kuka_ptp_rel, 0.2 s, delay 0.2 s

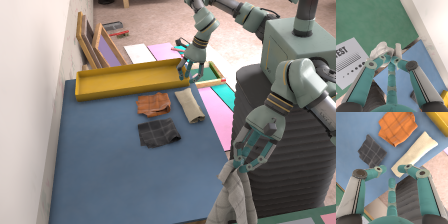R joints 117 38 -103 137 -122 96 53, 408 -144 196, 34 0 -94, -90 -28 -33, 30, tips 0 -23 146, 20 12 146, -20 12 147. L joints 110 85 -66 126 -152 137 -17, 392 492 350, 57 29 -77, 81 -5 59, 2, tips 0 5 148, 9 -6 150, -9 -6 149. Torso joints 311. Base. Camera 609 1028 961, -8 -78 -62, -99 14 -5

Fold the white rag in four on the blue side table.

R: PTP_REL {A1 -0.47, A2 0.68, A3 0.28, A4 -0.29, A5 0.27, A6 -1.28, A7 -1.73}
R: GRIP(35.1)
R: SET_thumb({thumb_x 0.0, thumb_y -3.1, thumb_z 0.0})
R: SET_index({index_x 1.8, index_y 1.0, index_z 0.1})
R: SET_middle({middle_x -1.5, middle_y 0.9, middle_z 0.0})
L: PTP_REL {A1 -0.07, A2 -1.15, A3 0.06, A4 -0.12, A5 0.18, A6 0.38, A7 0.26}
L: GRIP(18.1)
